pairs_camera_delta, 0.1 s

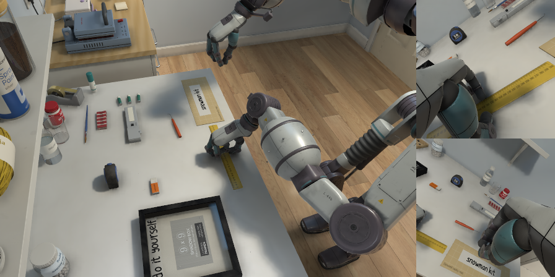R 50 -277 1161, -1 69 73, -97 18 -18, 0, tips 22 49 154, 30 65 155, 6 65 155. L 58 58 1194, 0 68 73, 97 -18 17, 15, tips 24 -33 134, 26 -81 136, 8 -55 79. Camera 906, 1 -69 -73

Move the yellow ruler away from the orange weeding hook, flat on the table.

R: position x=+0 y=+0 z=+0 thumb thumb_x=+1 thumb_y=+15 thumb_z=-5 index index_x=+0 index_y=-11 index_z=-4 middle middle_x=+0 middle_y=-5 middle_z=-2 | L: position x=+0 y=+0 z=+0 rotation rx=-0.1 ry=+0.1 rz=-0.1 grip=-1 thumb thumb_x=+0 thumb_y=+1 thumb_z=+0 index index_x=+0 index_y=-1 index_z=+0 middle middle_x=+0 middle_y=+0 middle_z=+0
